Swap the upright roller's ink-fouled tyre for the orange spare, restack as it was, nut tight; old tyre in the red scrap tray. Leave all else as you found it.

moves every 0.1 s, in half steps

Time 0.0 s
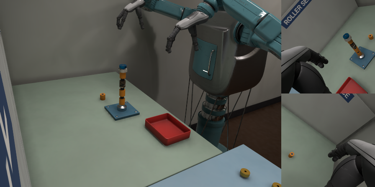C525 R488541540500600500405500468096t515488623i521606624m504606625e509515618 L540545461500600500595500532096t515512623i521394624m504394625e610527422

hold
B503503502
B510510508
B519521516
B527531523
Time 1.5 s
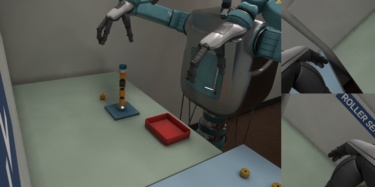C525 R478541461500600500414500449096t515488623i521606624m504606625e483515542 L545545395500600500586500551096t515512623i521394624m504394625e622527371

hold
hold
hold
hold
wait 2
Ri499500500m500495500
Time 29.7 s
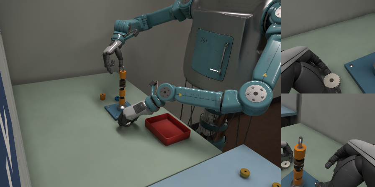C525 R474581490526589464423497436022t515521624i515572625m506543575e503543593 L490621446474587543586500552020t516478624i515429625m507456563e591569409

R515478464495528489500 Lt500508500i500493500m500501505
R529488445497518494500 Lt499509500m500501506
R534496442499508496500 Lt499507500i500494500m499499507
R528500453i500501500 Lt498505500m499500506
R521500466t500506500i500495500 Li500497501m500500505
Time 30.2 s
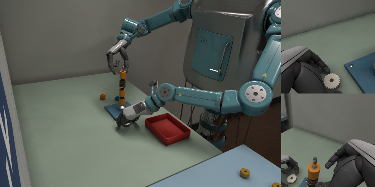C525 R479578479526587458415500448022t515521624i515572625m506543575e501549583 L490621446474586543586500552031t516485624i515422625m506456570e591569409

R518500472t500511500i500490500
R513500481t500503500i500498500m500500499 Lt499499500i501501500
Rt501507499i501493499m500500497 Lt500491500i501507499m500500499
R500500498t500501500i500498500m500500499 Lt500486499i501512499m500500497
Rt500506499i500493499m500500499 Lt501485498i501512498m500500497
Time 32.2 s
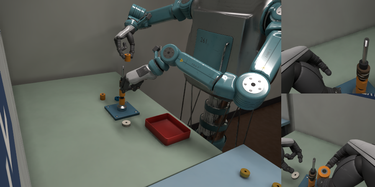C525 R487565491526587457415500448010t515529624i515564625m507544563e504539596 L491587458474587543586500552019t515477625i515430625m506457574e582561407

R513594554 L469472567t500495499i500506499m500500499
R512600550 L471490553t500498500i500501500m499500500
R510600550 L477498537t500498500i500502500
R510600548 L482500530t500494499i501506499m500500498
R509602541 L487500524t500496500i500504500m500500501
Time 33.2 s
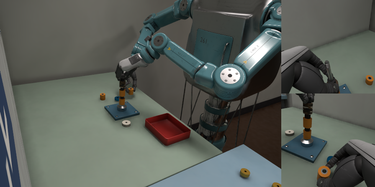C525 R491615510526587457415500448010t515529624i515564625m507544563e518545607 L483583473474587543586500552006t515468624i516438625m506457575e571560418

R500530500t500499500i500501500 Lt500492498i500505498m500500498
R500516500t500499500i500501500 Lt500493499m500500497
Rt500499500i500502500 Lm500500497
Rt500498500i500502500 Lm500500497
R500494500t500493500i500506500m500499502 Lt500494498i501504499m500500497
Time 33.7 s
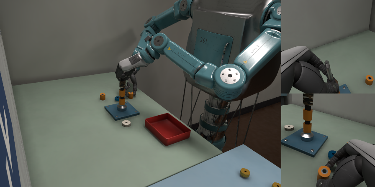C525 R491619510526587457415500448014t515527624i515567625m507544563e519548607 L483583473474587543586500552004t515467624i516439625m506457572e571560418

R498476500t500494500m500499506 Lm500500497
R494456497m500499508 Lt500493498i501505499m500500497
R478440495 Lm500500497
R457440490m500500505 Lm500500497
R430460483m500501504 Li500506498m500500497
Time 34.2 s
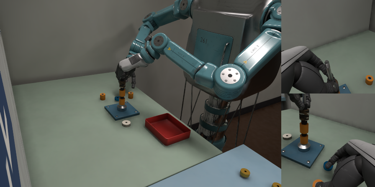C525 R487608509526587457414500448022t515521624i515572625m507543571e516541607 L483583473474587543586500552004t515466624i516439625m506456567e571560418

R408482478 Lm500500497
R400494475 Lt501492498i501506498m500499498
R402498477 Lm500499498
R410512478e465516447 Li501506498
R424528482
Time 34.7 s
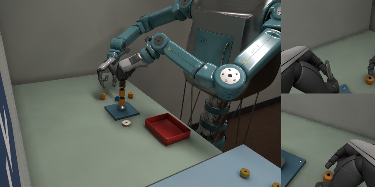C525 R462606503526587457415500448023t515521624i515573625m507544574e506544596 L483583473474587543586500552004t516466624i516440625m506455563e571560418

R455540490 Lt500491497i501507498
R482540498
R498524500 Lt500490497i501508498
R500508500 Li501509497
hold
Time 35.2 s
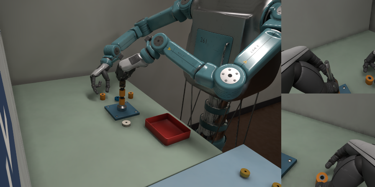C525 R456613502526587457415500448023t515521624i515573625m507544574e504548590 L483583473474587543586500552004t516466624i516440625m506455563e571560419

Lt500489497
hold
L500482498t501488496
L500450498i502510497
L500420498e475462493
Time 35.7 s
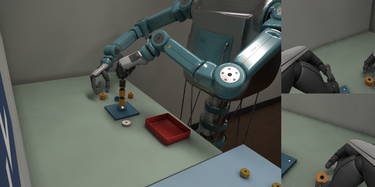C525 R456613502526587457415500448023t515521624i515573625m507544574e504548590 L483579473474587543586500552004t516466624i516440625m506455563e570558418

L498402498e467452492
L491414475
L484446435
L479492413500498500500
L479536415500494500500
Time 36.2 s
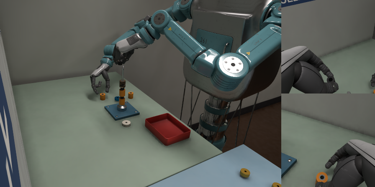C525 R456613502526587457415500448023t515521624i515573625m507544574e504548590 L480563462474587542585500552003t516466624i516440625m506455563e568550412

L481570427500492500500
L486588440500490500500
L489598448500488500500e531532496
L490600450500488500500e528530500
L490600452500488500500e524530505
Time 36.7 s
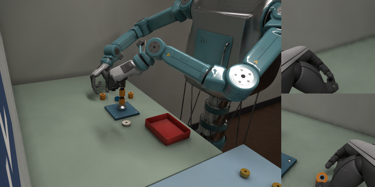C525 R456613502526587457415500448023t515521624i515573625m507544574e504548590 L476585445471587540580500560003t515466624i516440625m506455563e576558409

L490600454500488500500e519530513
L491602462500490502500e514528518
L493604473500492502500e511526524
L498594484
L499576492
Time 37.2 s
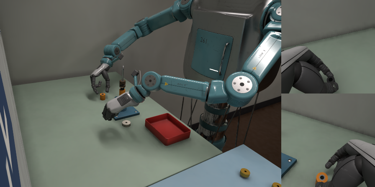C525 R456613502526587457415500448023t515521624i515573625m507544574e505548590 L474612437467586538575500566003t515466624i516440625m506455563e579565414

L500556498t501495499i500505499
L500538502t500501500i500499500
L500522500
Lt500502500i500499500
Lt500502500i500498500
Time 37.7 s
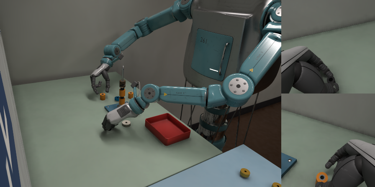C525 R456613502526587457415500448023t515521624i515573625m507544574e505548590 L474621436467586538575500566006t516467624i516438625m506455563e579567418

Lt500503500i500497500
Lt499507500i499495500m500500502
Lt499509500i499495500m500502507
Lt499508501i499496500m500502508
R500502500 L500498500t499506501i499497500m500500507
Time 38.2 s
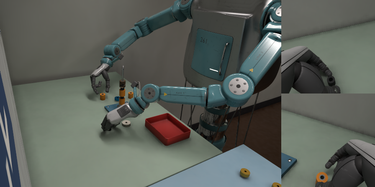C525 R456613502526587457415500448023t515521624i515573625m507544574e505548590 L474621436467586538575500566015t516475624i516432625m506457569e579567418

R502514500 L500478500i499498500m500499504
R502524498t500503500i500497500 L502456502i499500500m500500502
R502526498t500508500i500492500 L507432509500502500500t500498500i500501500m500500502e504486472
R502522500t500501500i500499500 L516424518500504500500t500502500i500497500e506484469
Rt501506499i501495499m500500499 L530426536500508500500t500502500
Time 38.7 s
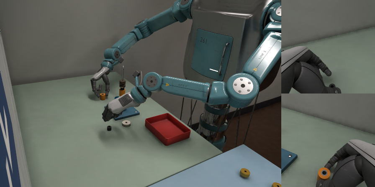C525 R457618502526587457415500448015t515526624i515568625m507544574e505550589 L476608438467587538576500565019t515477625i515430625m506457573e580565413

R500504500t500503500i500496500m499500500 L544434552500512500500t500502500
Ri500497500 L550438561500516500500i500499500
Rt500498500i500501500 L548440565500516498500
Rt501503499i501497499 L539446570500514498500
Rt501508498i501491498m500500497 L524454576500512500500e481494510
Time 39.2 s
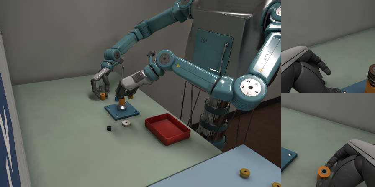C525 R457619502526587457415500448014t515527624i516566625m506544574e505551589 L487593452472587541582500557022t515479625i515427625m506457574e583564410

Rt501512497i501488497 L502472575500508500500
Rm500500497 L483486564
Rt501512497m500500497 L475496549
Rm500500497 L479500538t500496500i500503500
Rm500500497 L482500530500502500500t500494500i500509500
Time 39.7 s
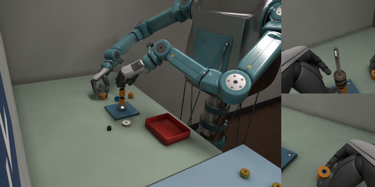C525 R457619502526587457415500448010t515529624i515564625m506544569e505551589 L485588469474587542585500553021t515478625i515428625m506457574e576564418

Rm500500497 L485500524t500494500i500510500
Lt500495500i500505500
Rm500500497 L497500504t500495500i500504500
R500500500 Lt501496499i501504499
Rm500501497 Lt501492498i502509498m500500498
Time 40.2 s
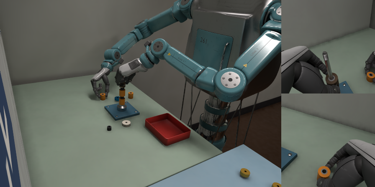C525 R457619502526587457415500448010t515529624i515564625m506544565e505551589 L483588472474587542585500552012t515473625i515435626m506457574e573563421

Lt501488496i502514495m500500497
Li502513496m500500497
Lt502486496i502514496m500500497
Lm500500497
Lm500500497
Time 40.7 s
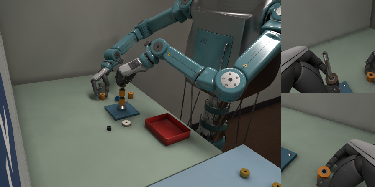C525 R457619502526587457415500448011t515529624i515564625m506545563e505551589 L483588472474587542585500552010t515472624i516437625m506457570e573563421

R500492500 L500484500
R500482500 L500458500m500500497
R500460500 L500432500e479470491
R502436498 L500416500m500500497e473462490
R507414491 L500408500e469460494
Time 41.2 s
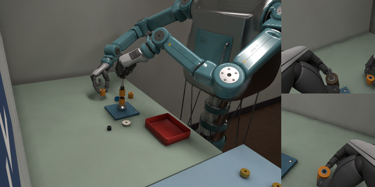C525 R457611501526587457414500448011t515529624i515564625m506545563e505547591 L483576472474587542585500552010t515472624i516437625m507456565e570558419

R514404484 L500408500e468458498
R521400477 L518424486m500499498
R528402471 L549452464
R532404468 L570488447
R533404464t500511497i502489497 L576520441
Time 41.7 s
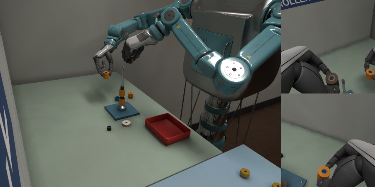C525 R463585495525587457414500448011t515529624i515564625m506545563e503539594 L492560466474587542585501552011t515472624i516437625m507455563e571554412

R531404466 L574546445
R531404466 L569562449e589534449
R537412461 L565568450e595528452
R544426453 L565570450
R549452448e475498456 L563570452
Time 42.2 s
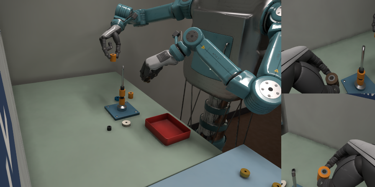C525 R472562485525587457414500448011t514529624i516564625m506545563e497536588 L510575452474587542585500552011t515472624i516437625m507455562e594562399

R552480444e478508451 L563570452
R547504450e486516456 L563570452
R535518462 L563570452
R519518478 L556574457
R507514491 L545582468
